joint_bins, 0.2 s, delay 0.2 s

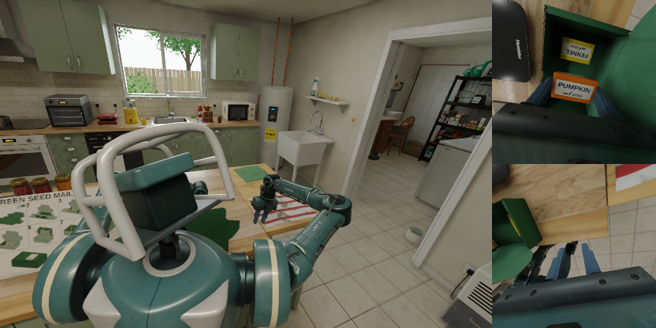R joints 107 50 -111 92 -67 79 17, 481 -242 135, -9 19 -98, 34 -92 -21, 30. L joints 101 17 -105 93 -78 78 5, 441 21 101, -4 -1 -100, -93 -36 4, 74. Torso joints 456. Base. Camera -278 -128 770, 91 -4 -42, -2 -100 6

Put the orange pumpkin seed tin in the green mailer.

128 128 128 127 128 128 128 69 119 126 123 125 120 120 128 139 128 128 128 128
